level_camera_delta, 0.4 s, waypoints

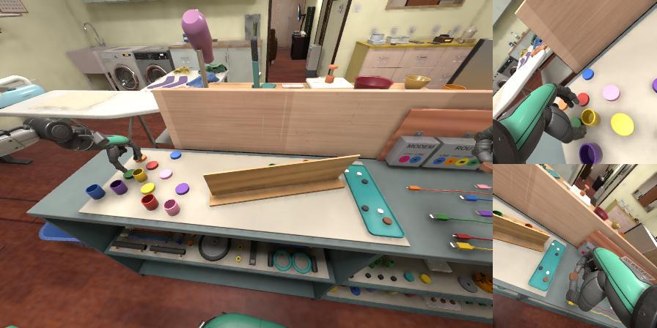R 383 200 186, 0 100 0, 22 0 98, 7, tips 18 31 106, 18 61 109, 6 44 65, -10 42 58, -22 41 52. L -419 376 425, -1 100 0, -21 0 -98, 47, tips 15 -16 124, 24 -78 126, 7 -78 125, -10 -40 66, -21 -39 60. Base. Head 12 34. Camera 465, -2 68 73, 100 3 0

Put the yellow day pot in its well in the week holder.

R498464502500499500493t500503498i501495497m500501498r500501499l500500500 L506522496t500500500i500500500r500500500l500500500 B500500500
